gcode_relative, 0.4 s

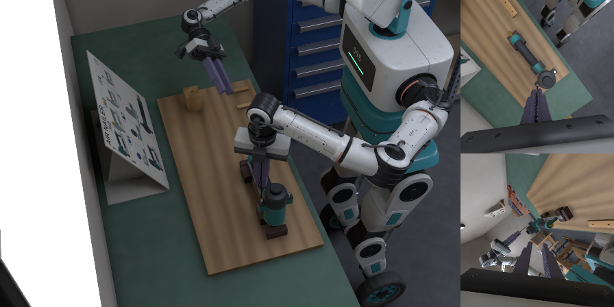R 510 -99 252, -15 94 -31, -70 -32 -63, 26. L 513 263 260, 0 0 -100, -86 51 0, 3. Base. Camera 817 1167 1487, -16 -63 -76, -96 27 -3

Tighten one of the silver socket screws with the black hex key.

T2 G91 G1 X-0.6 Y0.4 Z-11.3 A-0.1 B0.0 C0.5 S3.6
